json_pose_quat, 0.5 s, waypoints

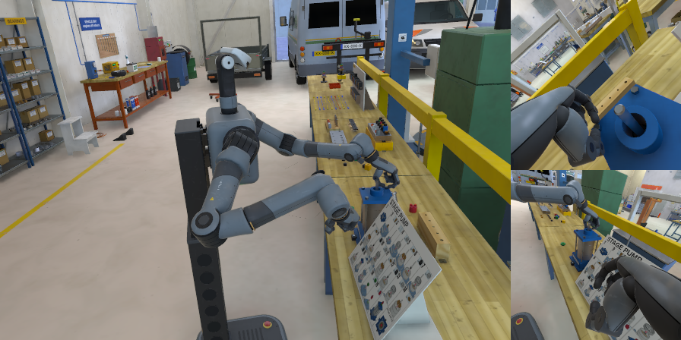R 330 -382 283, -17 38 -91, 91 42 1, 11, tips 17 28 107, 26 65 108, 6 44 75, -13 40 67. L 677 -39 223, 6 -3 -100, -90 44 -6, 2, tips 17 -31 107, 25 -56 108, 6 -44 73, -13 -41 66. Base. Camera -33 -1383 933, 11 92 -38, 99 -15 -7
{"right": {"position": [0.330, -0.382, 0.283], "rotation": [0.178, -0.525, -0.824, -0.117], "gripper": 0.011, "thumb": [0.017, 0.028, 0.107], "index": [0.026, 0.065, 0.108], "middle": [0.006, 0.044, 0.075], "ring": [-0.013, 0.040, 0.067]}, "left": {"position": [0.677, -0.039, 0.223], "rotation": [0.017, -0.529, 0.848, -0.027], "gripper": 0.002, "thumb": [0.017, -0.031, 0.107], "index": [0.025, -0.056, 0.108], "middle": [0.006, -0.044, 0.073], "ring": [-0.013, -0.041, 0.066]}, "base": [0.000, 0.000, 0.000]}

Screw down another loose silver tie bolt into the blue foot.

{"right": {"thumb": [0.018, 0.027, 0.107], "index": [0.025, 0.065, 0.108], "middle": [0.006, 0.044, 0.074]}, "left": {"position": [0.677, -0.042, 0.223], "rotation": [0.001, -0.097, 0.995, -0.033], "gripper": 0.000, "thumb": [0.016, -0.031, 0.107], "index": [0.025, -0.057, 0.108], "ring": [-0.013, -0.041, 0.065]}}
